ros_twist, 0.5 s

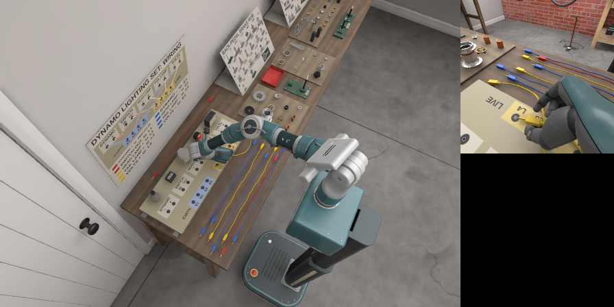R 528 -235 37, 13 -57 -81, -97 -22 0, 13, tips 15 27 125, 15 67 126, 6 44 74, -10 40 66, -22 39 60. Base. Camera 161 444 1482, 21 -41 -89, -87 -49 2

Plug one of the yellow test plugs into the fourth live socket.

twist: {linear: {x: -0.017, y: -0.001, z: -0.013}, angular: {x: -0.01, y: 0.01, z: 0.15}}
gripper: {position: 0.013}
thumb: {thumb_x: 0.000, thumb_y: 0.000, thumb_z: 0.000}
index: {index_x: 0.000, index_y: 0.000, index_z: 0.000}
middle: {middle_x: 0.000, middle_y: 0.000, middle_z: 0.000}
ring: {ring_x: 0.000, ring_y: 0.000, ring_z: 0.000}
little: {little_x: 0.000, little_y: 0.000, little_z: 0.000}
cmd_vel: {linear: {x: 0.000, y: 0.000}, angular: {z: 0.000}}
